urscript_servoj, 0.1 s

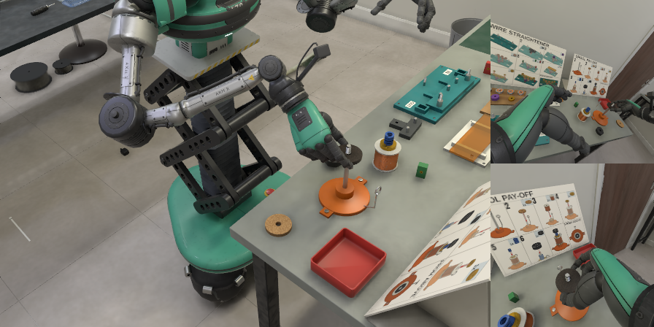R joints 45 44 -40 117 19 -78 107, 591 -162 129, 46 46 -76, 70 -71 0, 34, tips 15 12 124, 15 77 125, 7 45 63, -10 43 56, -22 42 51. L joints 17 30 20 126 77 -79 44, 465 203 245, 6 -87 -49, -100 -5 -4, 96, tips 15 12 123, 21 -106 124, 4 -106 125, -13 -107 122, -28 -104 102. Torso joints 234. Camera 995 -793 779, -55 49 -67, 71 70 -7
servoj([0.7893, 0.7674, -0.6984, 2.0337, 0.3275, -1.3668, 1.8588]) # right
rq_move(165) # right
set_thumb([0.015, 0.012, 0.124]) # right
set_index([0.015, 0.077, 0.125]) # right
set_middle([0.007, 0.045, 0.063]) # right
set_ring([-0.010, 0.043, 0.056]) # right
set_little([-0.022, 0.042, 0.051]) # right
servoj([0.2943, 0.5262, 0.3449, 2.1948, 1.3501, -1.3815, 0.7613]) # left
rq_move(0) # left
set_thumb([0.015, 0.012, 0.123]) # left
set_index([0.021, -0.106, 0.124]) # left
set_middle([0.004, -0.106, 0.125]) # left
set_ring([-0.013, -0.107, 0.122]) # left
set_little([-0.028, -0.104, 0.102]) # left
set_torso([0.234])

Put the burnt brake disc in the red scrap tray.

servoj([0.8471, 0.7660, -0.6871, 2.0448, 0.3778, -1.4210, 1.8397]) # right
rq_move(204) # right
set_thumb([0.016, 0.032, 0.122]) # right
set_index([0.018, 0.059, 0.122]) # right
set_middle([0.006, 0.045, 0.063]) # right
set_ring([-0.011, 0.044, 0.056]) # right
set_little([-0.021, 0.041, 0.051]) # right
servoj([0.2921, 0.5250, 0.3441, 2.1934, 1.3492, -1.3804, 0.7589]) # left
